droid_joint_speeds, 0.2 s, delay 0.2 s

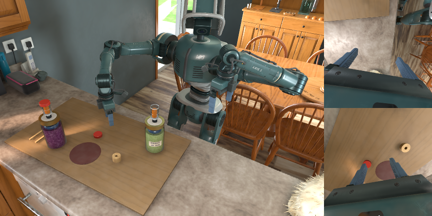R joints 99 27 -101 72 -80 86 -107, 561 -153 163, 0 0 -100, 47 88 0, 65. L joints 125 66 -92 112 116 -112 -46, 355 303 343, 0 0 -100, -99 13 0, 110. Torso joints 483. Base. Camera 1150 619 901, -65 -50 -58, -62 78 2

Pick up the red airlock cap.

[-0.21, 0.19, -0.20, -0.19, -0.04, -0.32, -0.38, 0.41, 0.00, 0.00, 0.00, 0.00, 0.00, 0.00, 0.00, 0.00, 0.000, 0.000, 0.000, 0.00]
